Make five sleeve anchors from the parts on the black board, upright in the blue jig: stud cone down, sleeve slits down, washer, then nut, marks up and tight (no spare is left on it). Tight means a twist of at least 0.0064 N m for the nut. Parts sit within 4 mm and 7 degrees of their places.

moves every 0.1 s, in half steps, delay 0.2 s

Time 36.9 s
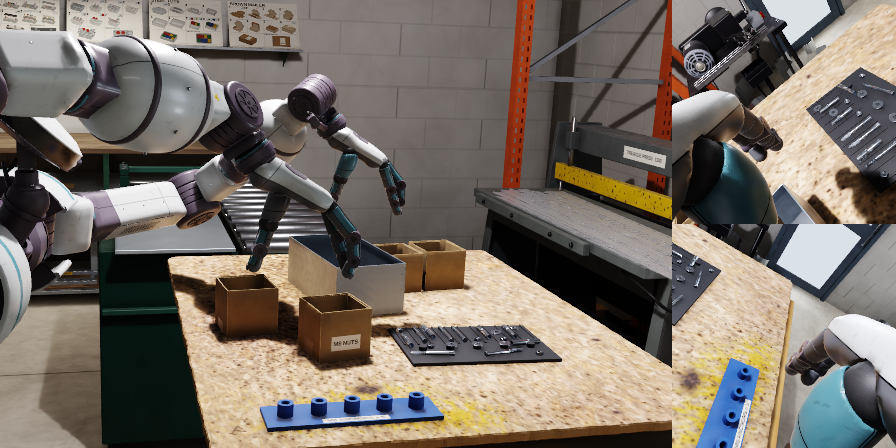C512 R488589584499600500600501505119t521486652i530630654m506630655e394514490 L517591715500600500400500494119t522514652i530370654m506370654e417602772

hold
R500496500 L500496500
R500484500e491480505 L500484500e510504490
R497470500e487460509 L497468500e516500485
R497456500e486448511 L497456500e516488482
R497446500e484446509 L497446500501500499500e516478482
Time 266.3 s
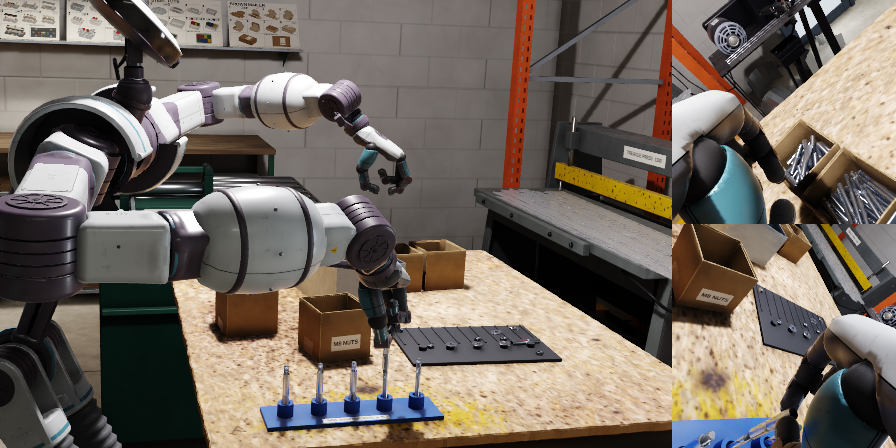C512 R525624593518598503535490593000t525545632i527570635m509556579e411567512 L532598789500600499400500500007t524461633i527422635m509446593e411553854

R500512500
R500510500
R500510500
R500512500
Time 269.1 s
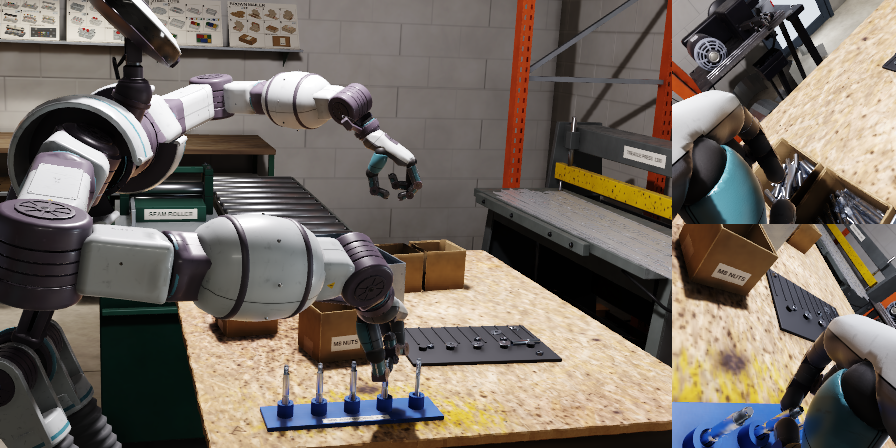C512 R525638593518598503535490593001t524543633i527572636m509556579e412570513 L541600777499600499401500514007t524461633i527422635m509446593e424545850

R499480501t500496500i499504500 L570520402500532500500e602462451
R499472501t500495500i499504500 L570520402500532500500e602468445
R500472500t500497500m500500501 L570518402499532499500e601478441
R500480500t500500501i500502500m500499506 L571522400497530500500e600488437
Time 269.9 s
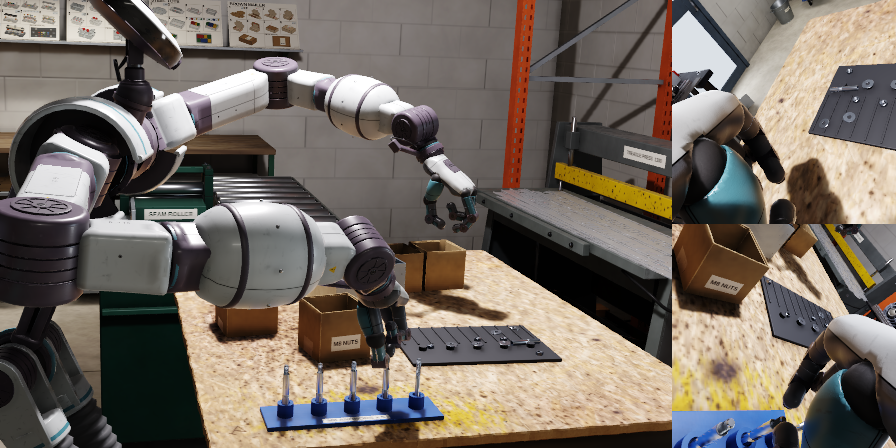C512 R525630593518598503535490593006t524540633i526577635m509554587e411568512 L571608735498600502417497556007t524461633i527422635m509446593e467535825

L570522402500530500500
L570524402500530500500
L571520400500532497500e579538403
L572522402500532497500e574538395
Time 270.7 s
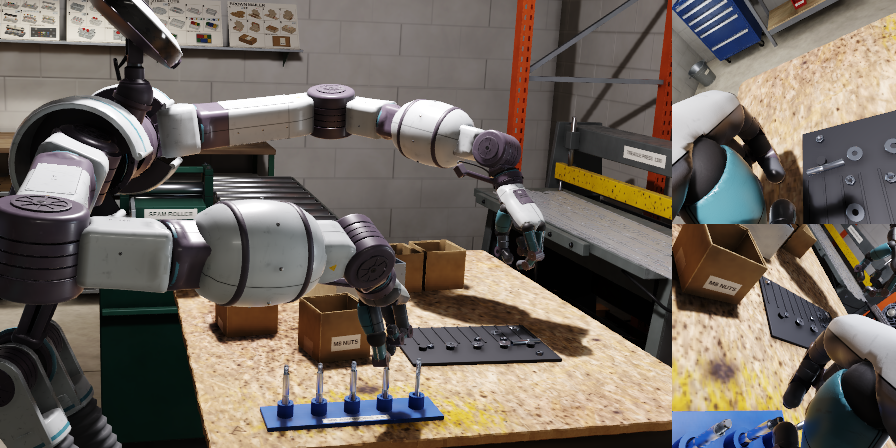C512 R525631593518598503535490593006t524540633i527577635m509554592e411568512 L600618694497600504451496587007t524461633i527422635m509446593e502552781

L537574449501524499500
L522578468501516499500
L513560488500508497500
L503542497
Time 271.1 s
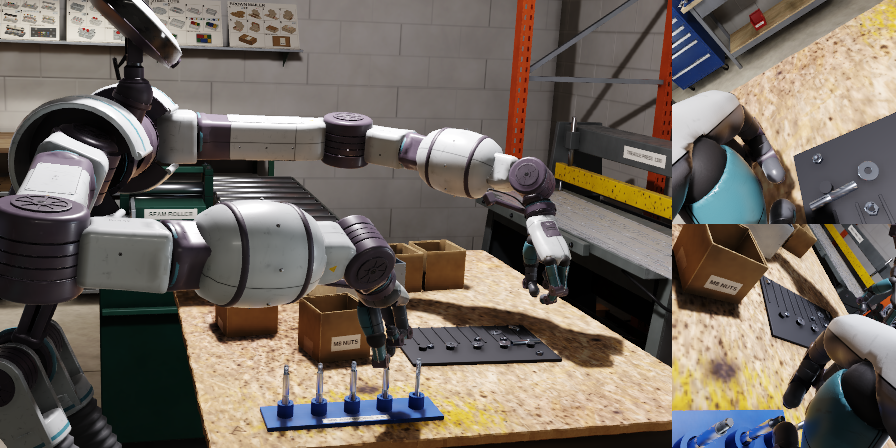C512 R525631593518598503535490593006t524540633i527577635m509554592e411568513 L609633682497600504468495594007t524461633i527422635m509446593e508565760

L499524501
hold
hold
hold
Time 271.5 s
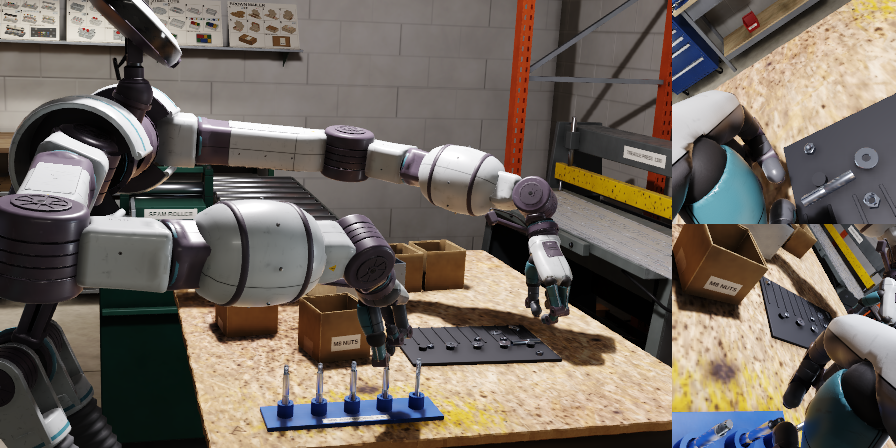C512 R525630593518598503535490593006t524540633i527577635m509554592e411567513 L609639682499600504469495595007t524461633i527422635m509446593e508569758

hold
hold
L496510498499500499500
L492524494496498498500e497508514
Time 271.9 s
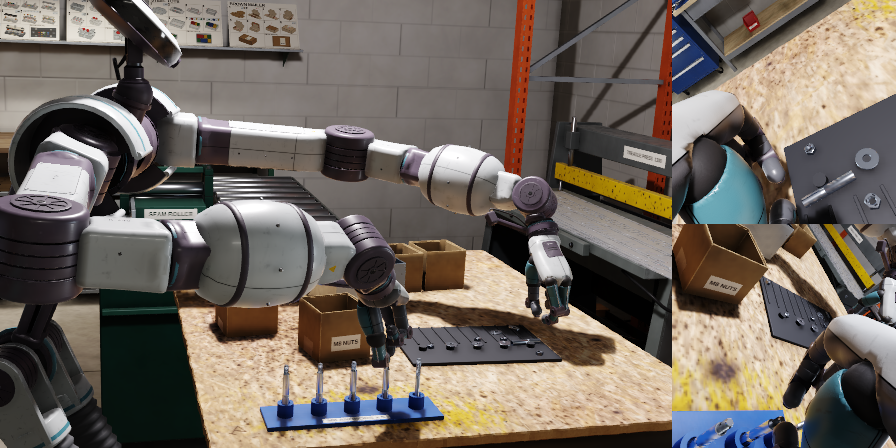C512 R525631593518598503535490593006t524540633i527577635m509554592e411567513 L609639681499600504469495595007t524461633i527422635m509446593e508569758

L489536491493498498500e497516517
L490540493493498498500
L493540496
L496532496
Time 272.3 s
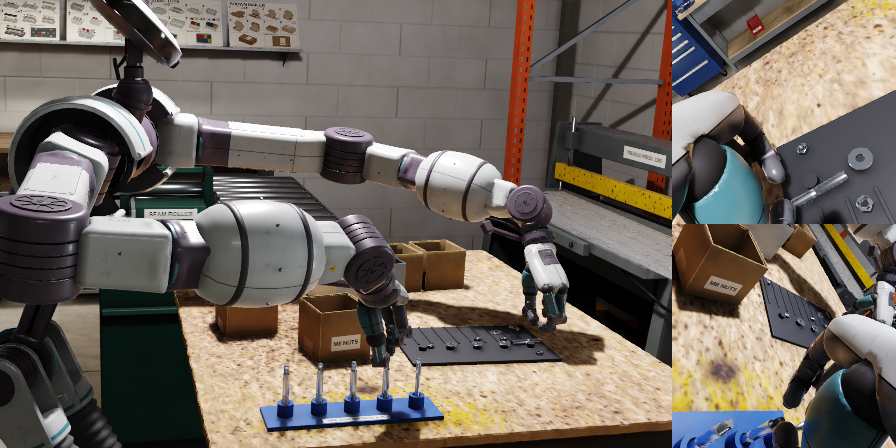C512 R525631593518598503535490593006t524540633i527577635m509554592e411568513 L608644680500600501468499595007t524461633i527422635m509446593e508571760

L497520497499500499500
L499516499
L501510501
L500506500
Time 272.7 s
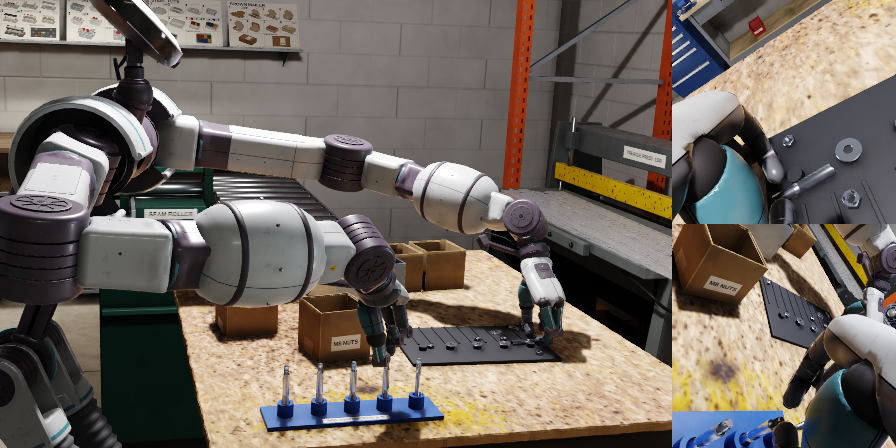C512 R525631593518598503535490593006t524540633i527577635m509554592e411568512 L607651679500600500467500595007t524461633i527422635m509446593e507576761

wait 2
Li499500500
hold
Lt500499500i500501500
Lt500495500i501504500
hold
Li500504501
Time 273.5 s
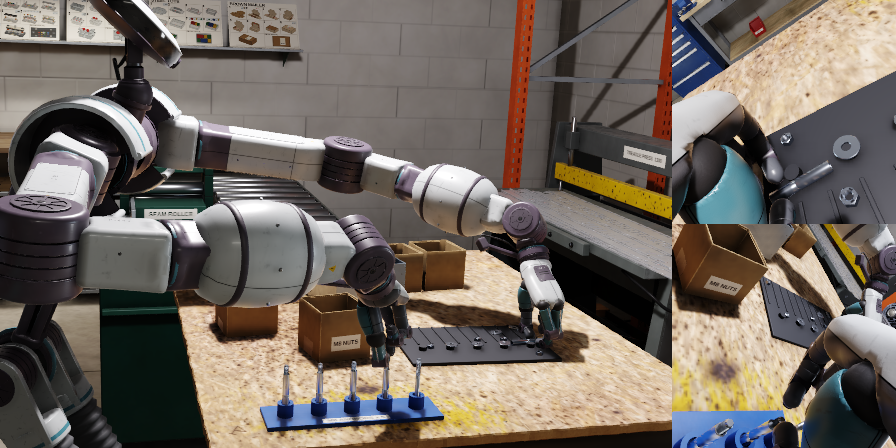C512 R525631593518598503535490593006t524540633i527577635m509554592e411568513 L607651679500600500467500595006t524461633i526423635m509446593e507576761

Lt500497500i500504501
Li500504500
Lt500497500i501505500
Lt500501500i500502500
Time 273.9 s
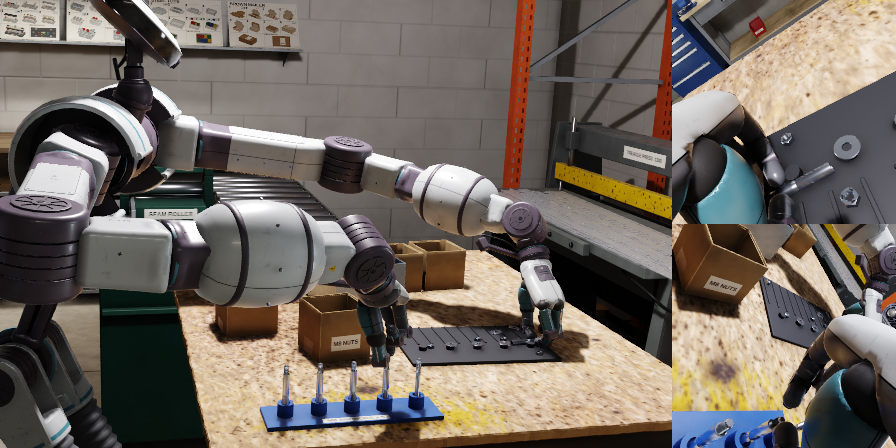C512 R525631593518598503535490593006t524540633i527577635m509554592e411568513 L607651679500600500467500595000t524456633i527427635m509446593e507576761

Lt500500499i500501499m500500499
Lt500498498i500502498m500500496
hold
Lt500497499i500503499m500500496
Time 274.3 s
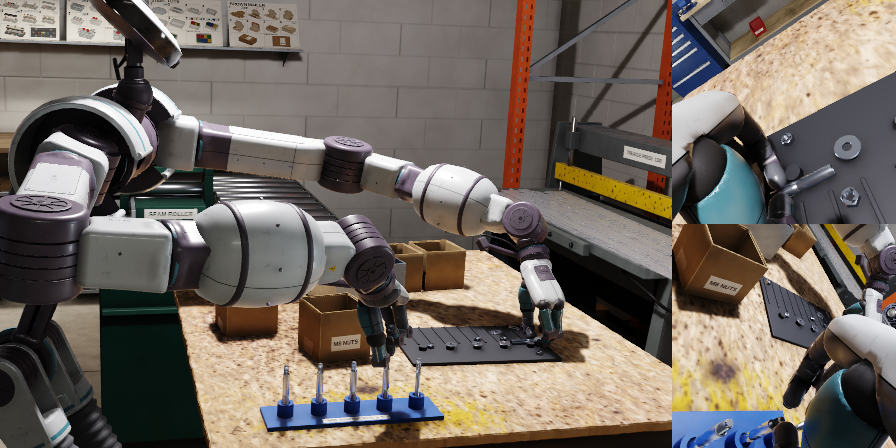C512 R525631593518598503535490593006t524540633i527577635m509554592e411568513 L607651679500600500467500594000t524456633i527429635m509446592e507576761

Lm500500496
Lm500500496
Lm500500496
L500500500
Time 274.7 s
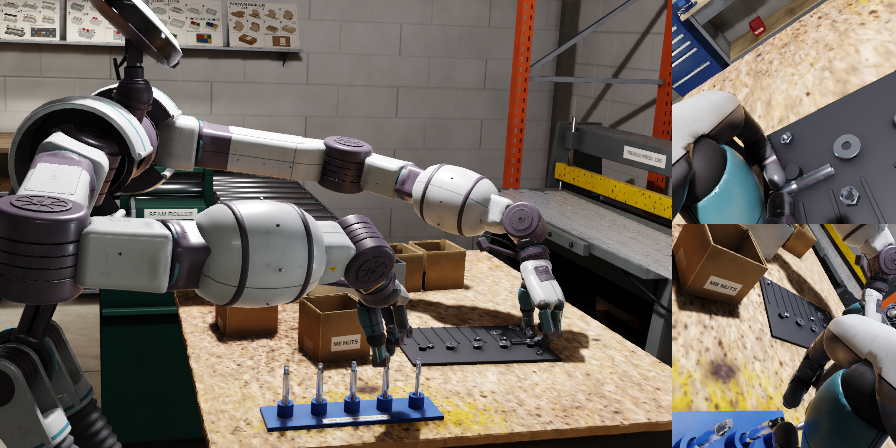C512 R525631593518598503535490593006t524540633i527577635m509554592e411568513 L607651679500600500467500594000t524455632i527429635m509446586e507576761

L500496500m500499498
L500490500
L500484500
L500480500t500499500i500501500
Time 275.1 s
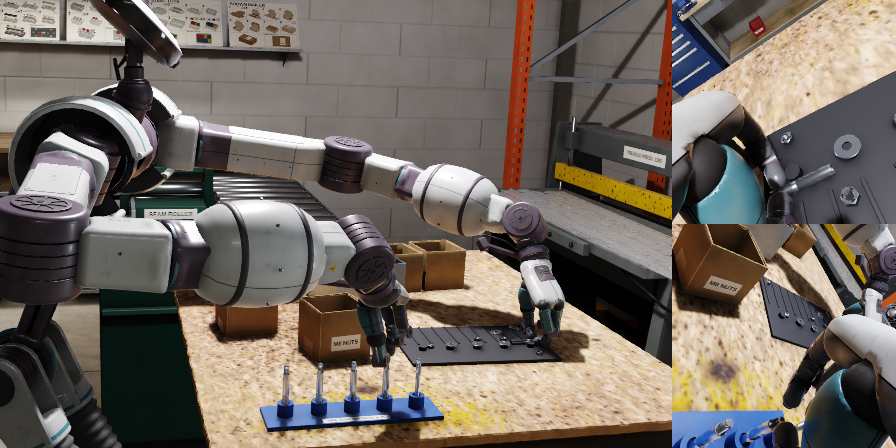C512 R525631593518598503535490593006t524540633i527577635m509554592e411568513 L607651679500600500467500595000t524455632i527429635m509445583e507576761

L500480500m500501501
L500482500m500501502
L500490500
Li500502499
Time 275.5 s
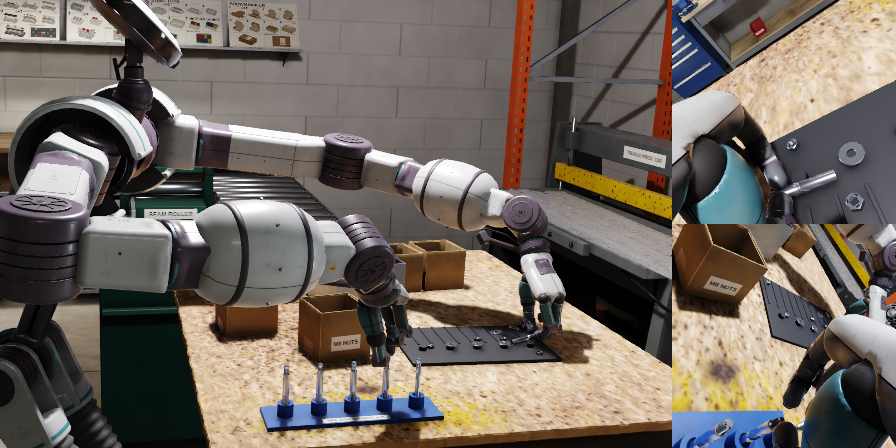C512 R525630593518598503535490593006t524540633i527577635m509554592e411568513 L607647679501600500467500595000t524455633i527429635m509445583e507574762

hold
Lm500500501
R500496500
R501476501 L500494500
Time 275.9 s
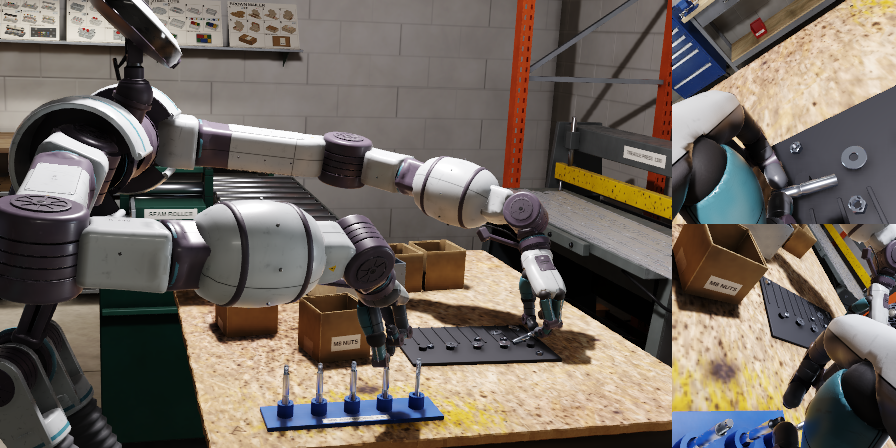C512 R525631593518598503535490593006t524540633i527577635m509554592e411568513 L607646679500600500467500595000t524455633i527430635m509446584e507574762

R504452507500498497500 L500490500t501498499
R513432529505494490500 L500484500
R524426552508490485500 L499480499
R536426570510488482500 L499464499
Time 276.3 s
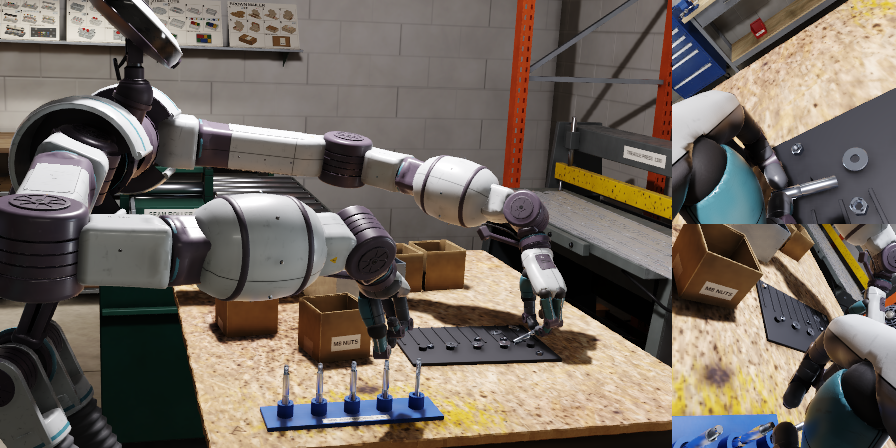C512 R526624594520598504534489593006t524540633i527577635m509554592e412567513 L607644679500600500467500595000t524455633i527430635m509446585e507573762

R543434581512486481500 L496448498498498504500e501466507
R547440585512486481500 L483428491495494513500e500456508
R548442586513486479500 L467416482492490521500e500456511
R548442589513486479500e569512523 L449412471486486532500e497464517
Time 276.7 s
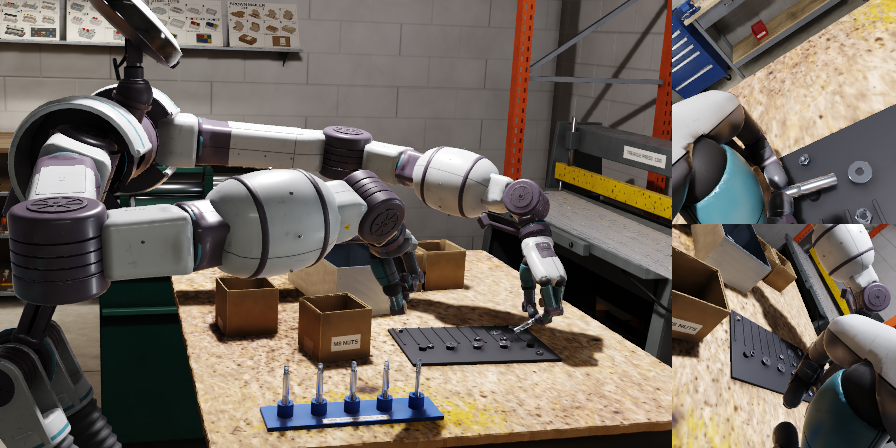C512 R533610607530594512525480595006t524540633i527577635m509554592e419568514 L606637679500600499467501594000t525455633i527430635m509446585e507569763

R545446589513486479500e571512526 L436422470482484539500e495478518
R547444588513486479500e570514531 L429440465479482545500i500503499m500500499e494494522
R545448584512486481500e568516532 L429454465474480549500m500499498e492508529
R540456575510488482500e561516530 L425470464473478550500t500497499m500499497e490524536
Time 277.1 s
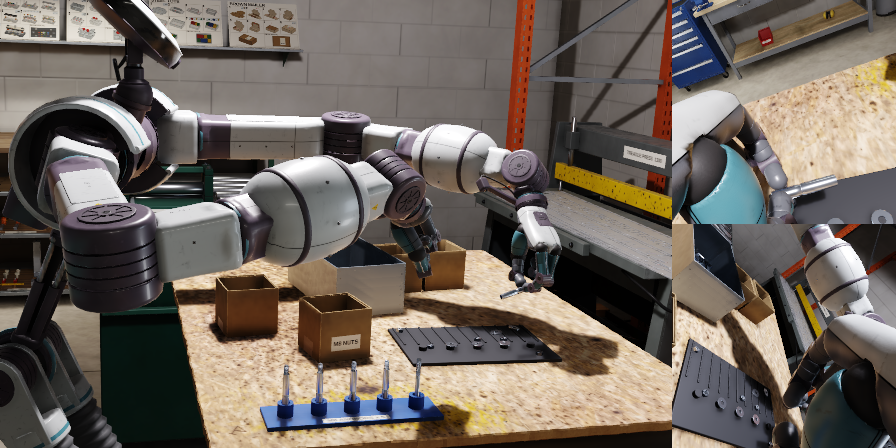C512 R545596629543587526509467594006t524540633i527577635m509554592e438572521 L593618672476596487457501590000t525455633i527430635m509446585e506560768

R535462561510490485500 L426470465472478549500m500499497e484528545
R525468545507492488500 L426466465469480546500i501504498m500500497e481532550
R516480532506496492500 L426472468469480543500t501496499m500500497e480540552
R508490517 L434480471472482537500e479550547
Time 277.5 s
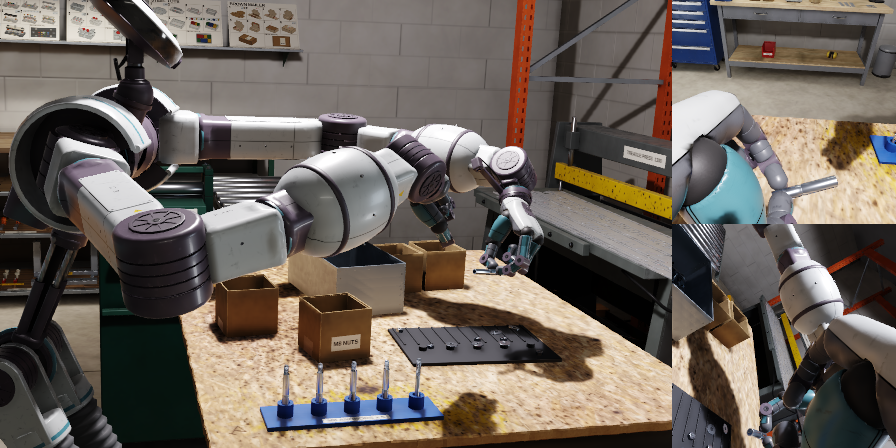C512 R554586644550579536497460592006t524540633i527577635m509554592e450575527 L577610664449579465443500582000t524455633i527430636m509445582e503565777

L447478476475486532500e478558537
L460488480481488523500e482554528
L472492485487492518500e487536521
L485494492491496511500e493518512
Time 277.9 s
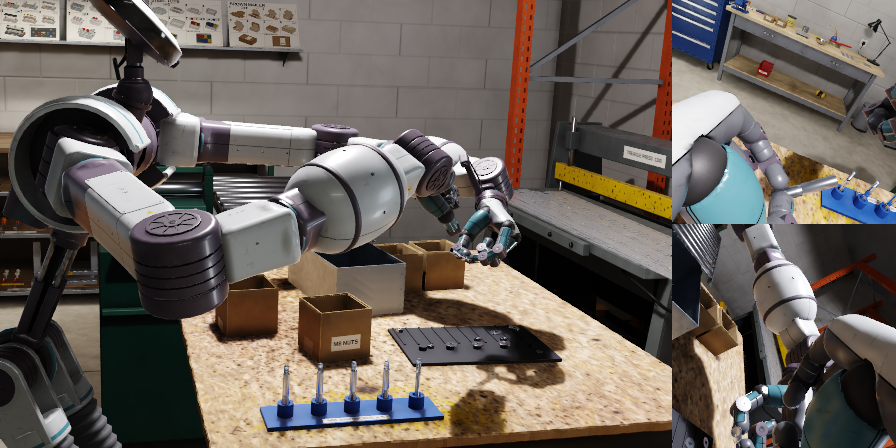C512 R555584647552577538495459591006t524540633i527577635m509554592e451575528 L563604657438557446434499575000t525455633i527430636m509445579e499575786

R500500500500498500500 Lt500498499i500502499m500500501
Lm500500503
R500500500500500500500 Lm500500504
Lm500501504
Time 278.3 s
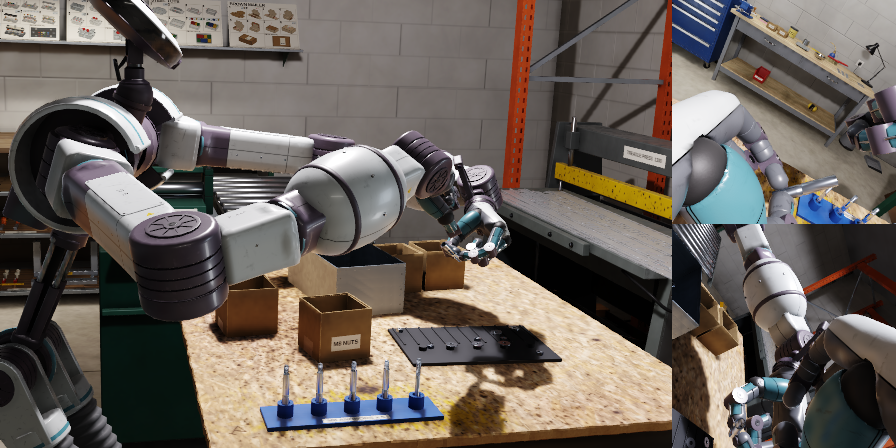C512 R555584647552577538494459591006t524540633i527577635m509554592e452576528 L560603655436550441432499573000t525455633i527430636m509445579e498577787

R497502500501500499500
R493512501510498488500e476512489
R489526500518496475500e458534482
R487534498524496470500e452556484
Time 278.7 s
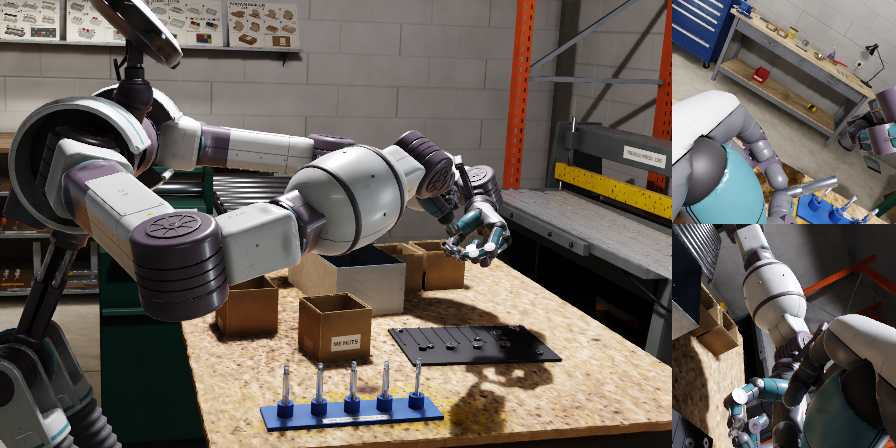C512 R555584647553576539494458590006t524540633i527577635m509554592e450576527 L561603656436550441432499573000t524455633i527430636m509446584e498577787

R487536498524498470500e456570492
R493532501524498470500e462570497
R494534505521498472500e469576505
R505532511515498481500e487574515
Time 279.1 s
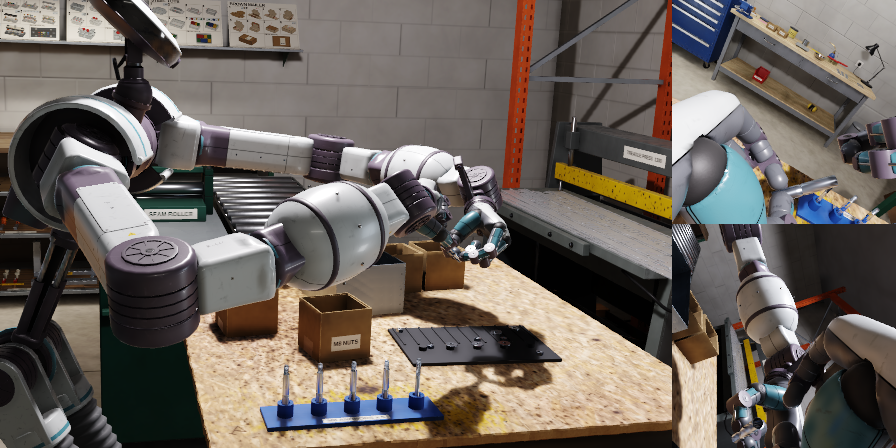C512 R553590648565556551482447583006t524540633i527577635m509554592e441589525 L561602655436550441432499573000t524455633i527430636m509446584e498577787

R515528519507498490500e506562524
R515518516
R507508507501500499500
hold
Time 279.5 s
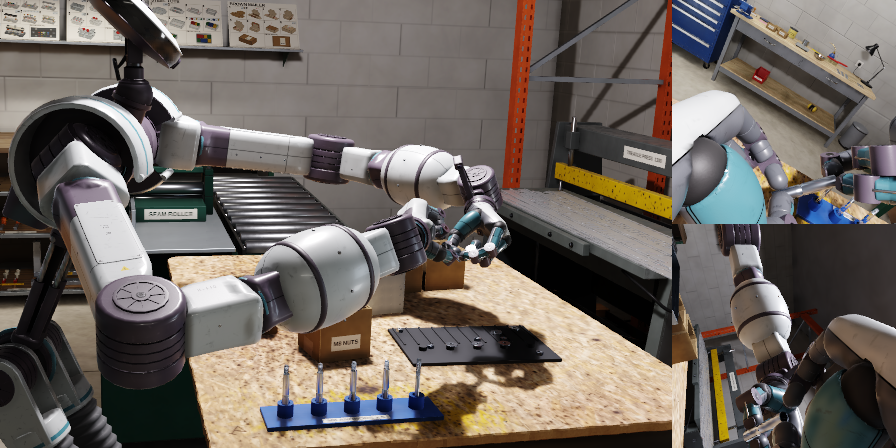C512 R555595651570543556474442577006t524540633i527577635m509554592e441601529 L561602655436550441432499573000t524455633i527430636m509446584e498577787

R499500499
hold
hold
R501502501t500503500i500497500
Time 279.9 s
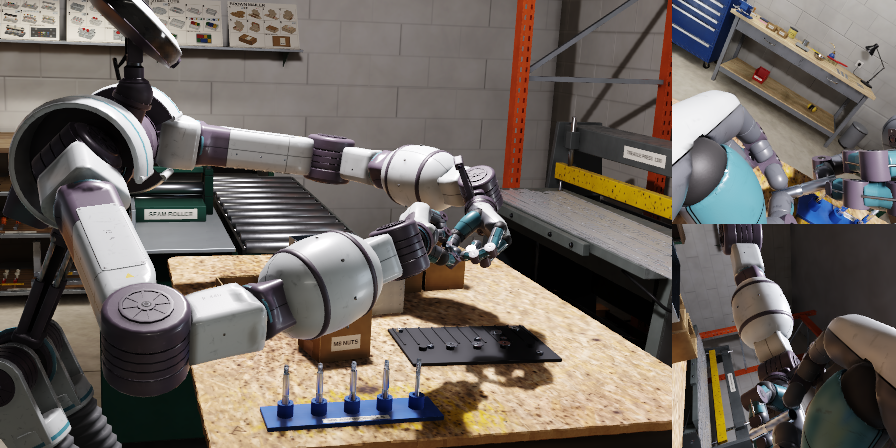C512 R555596651571543556474442577006t524540633i527577635m509554592e440601529 L560603655436550441432499573000t524455633i527430636m509446584e498577787

Rt500505500i501495500
hold
R500500500t500504500i501495500
Rt500498500i499500500
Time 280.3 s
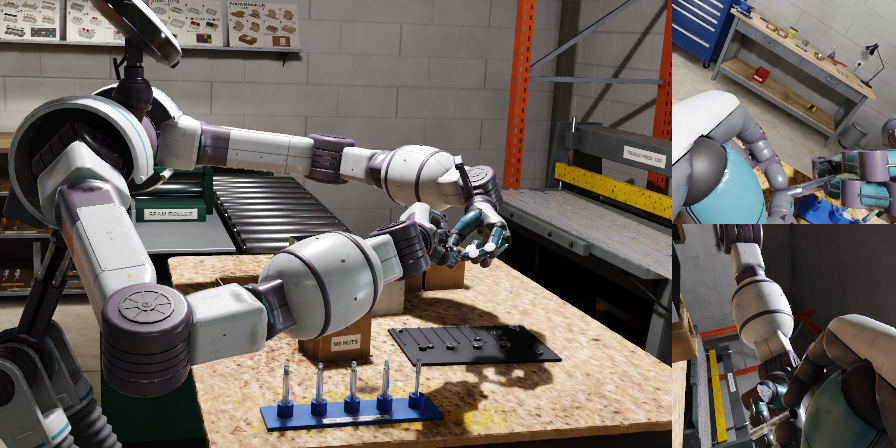C512 R555596651571543556474442577000t524543633i527574635m509554592e441601529 L561603656436550441432499573000t524455633i527430636m509446584e498577787

Rt500501498i500498498
Rt501504497i501495497m500500496
Rt501508496i501493496
Rt501507497i501494497m500500496 Lt500499500m500500501
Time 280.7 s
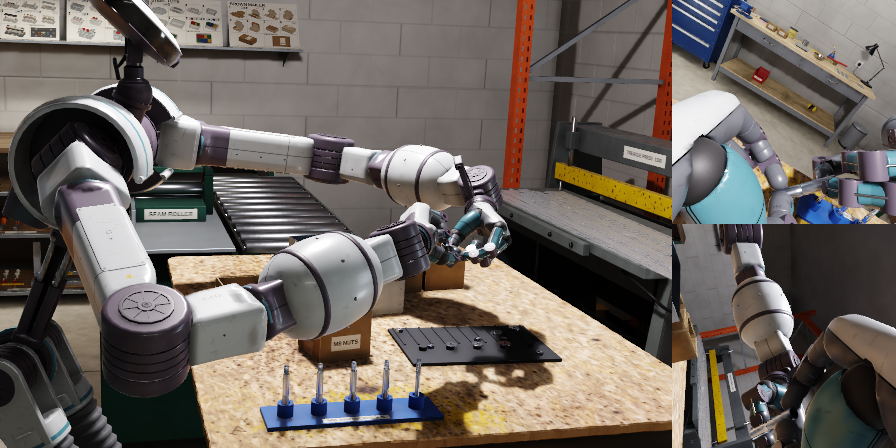C512 R555596651571543556474442577000t524543633i527572635m509554592e441602529 L561603655436550441432499573000t524455633i527430636m509446584e498577787

Rt501507497i501494497m500500496 Li500501500m500500501
Rm500500496 Lt500501500i500499500m500500499
Rm500500496 Lm500500499
Rm500500496 Lt500502500i500499500
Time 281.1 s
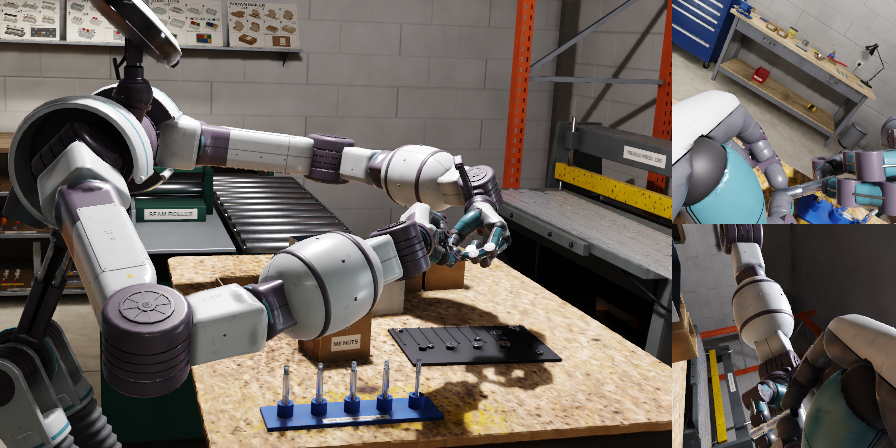C512 R555596651571543556474442577000t524545632i527571634m509554586e441602529 L561603655436550441432499573000t524455634i527430636m509446585e498577787

Li500498500
Ri501493498m500500496 Lt500503500i499496500m500500501
Lt500506500i499493500m500500505
Lt500505500m500500506
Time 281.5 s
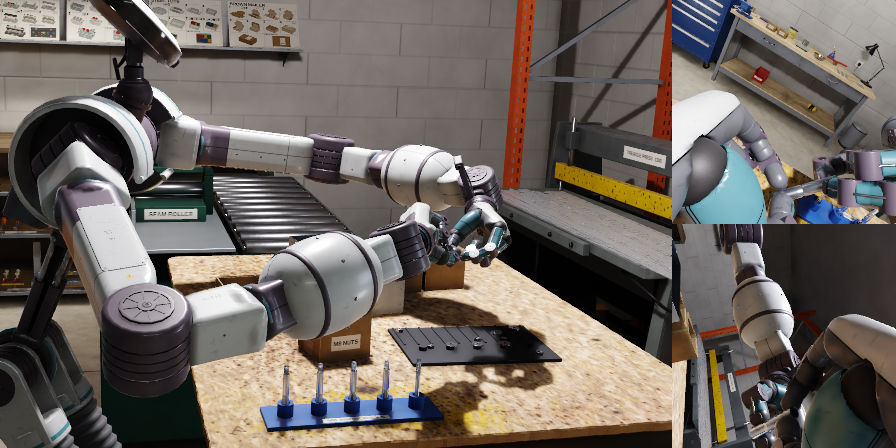C512 R555596651571543556474442577000t524545632i527571634m509554582e441602529 L561603656436550441432499573000t524456633i527428636m509446584e498577787

Rm500502499 Lm500500506
hold
Lm500500502
hold
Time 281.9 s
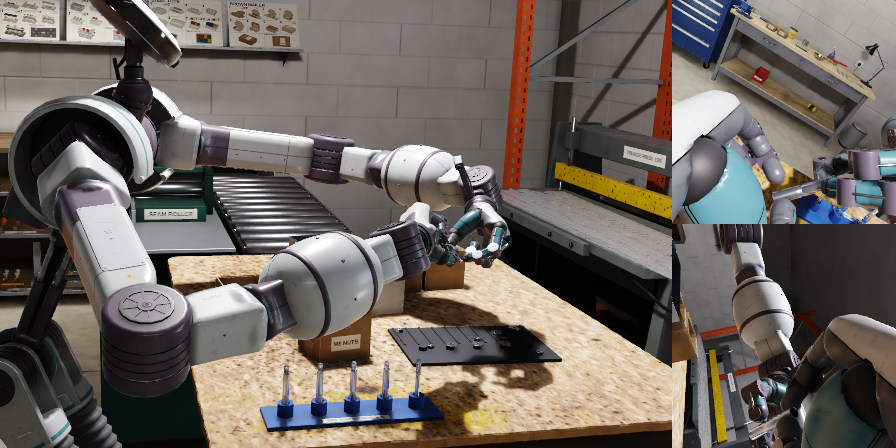C512 R555596651571543556474442577000t524545632i527570635m509556579e441602529 L561603655436550441432499573007t524462633i526422636m509446591e498577787

Lm500500501
L503498503
L515488513e500508500
R497500497 L527476532501498499500e497512503
R486502485499502501500 L524474560506494495500e486494529
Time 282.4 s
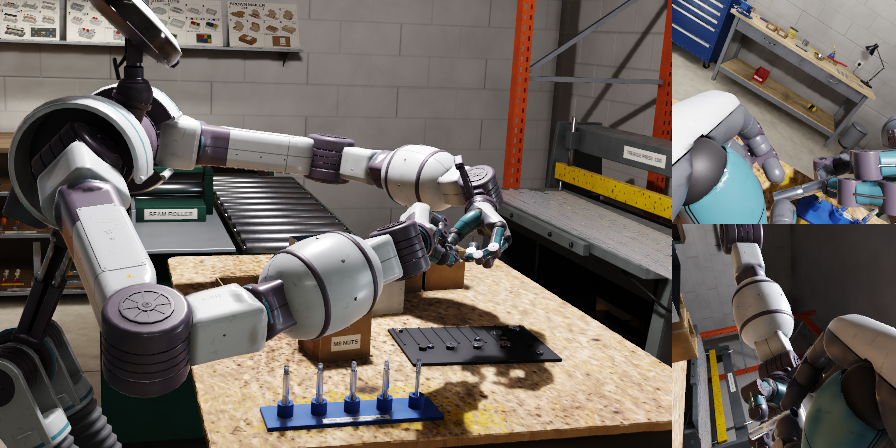C512 R555596651571543556474442577000t524545632i527570635m509556579e441602529 L562602657436550441432499573008t524462633i526421636m509446592e498577787

R474502469496502507500 L511472585510490490500e471468563
R475508453488504522500e471450469 L488482604516486488500e452454592
R483508444481506535500e483428470 L471490612520482486500e436448607
R493510438476506545500e495426477 L465492615522480485500e424444609
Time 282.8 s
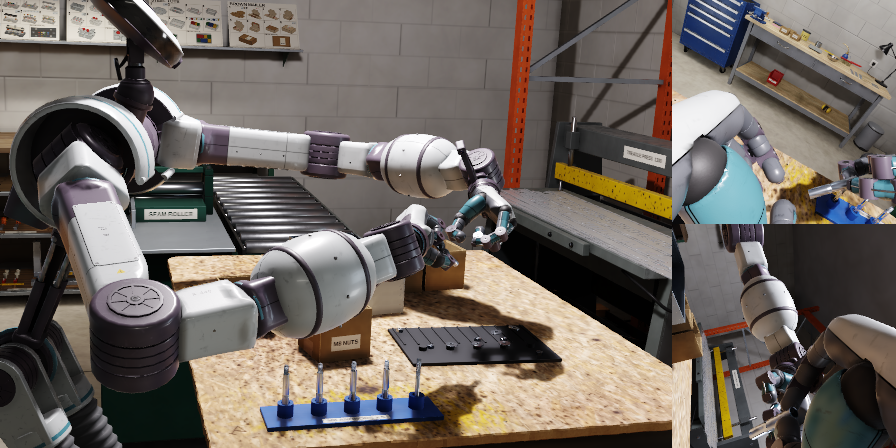C512 R551598645568550553480443580000t524545632i527570635m509556579e435596525 L565598673443558441427498568008t524462633i526421636m509446593e492573799

R498516433474508549500e503438486 L464500613522480485500e420448602
R502518429474508552500e510448493 L465500612523480484500e415450594
R502516429476510553500 L465496612523480484500e412454585
R501514431480510555500 L465494612523480484500e410458576
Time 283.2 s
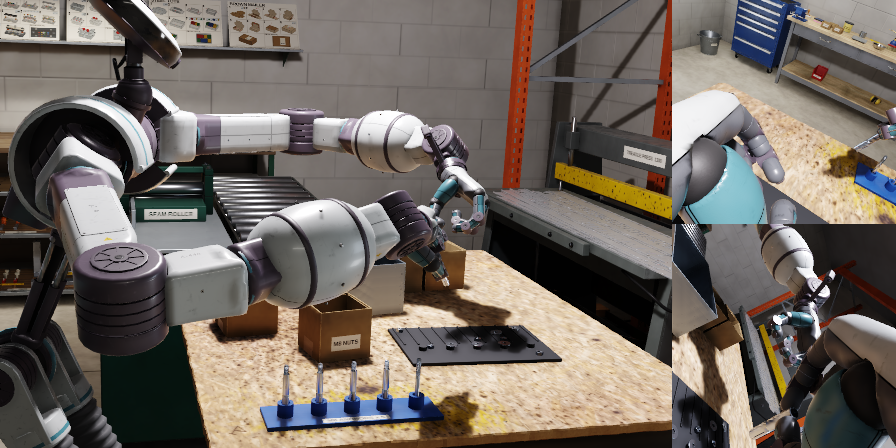C512 R550602630549578539501455589000t524545632i527570635m509556579e435583521 L558598697460572444417497555008t524462633i526421636m509446593e475562821

R499518432483508555500 L462498612523480487500e407464571
R504516431486508555500 L464494611523482487500
R504522431488508558500 L465500612526482490500
R505522432491508558500 L467500611527480491500
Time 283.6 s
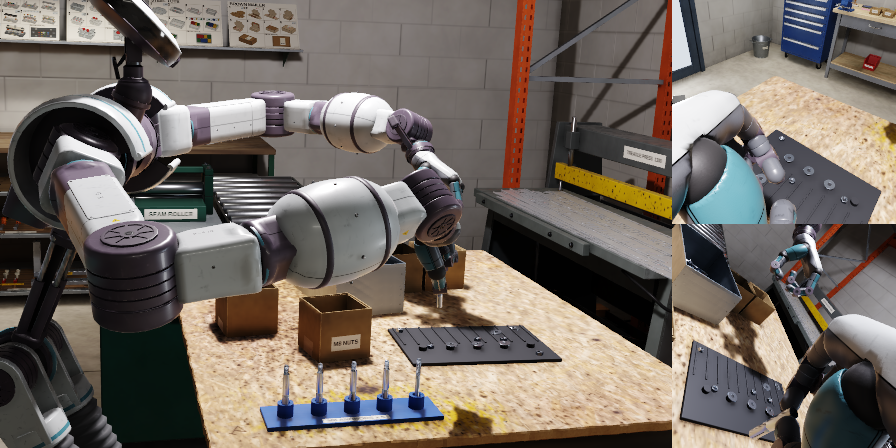C512 R548606617521594527519468593000t524545632i527570635m509556579e438578522 L552597718475583450410499543008t524462633i526421636m509446593e461555833

R505522432493508556500 L468498609527480494500
R503520436495508554500 L465498609528480495500e425492534
R502522441497506552500e543498523 L465498609528480495500e424492530
R501528455499504542500 L465498609528482495500e427500527
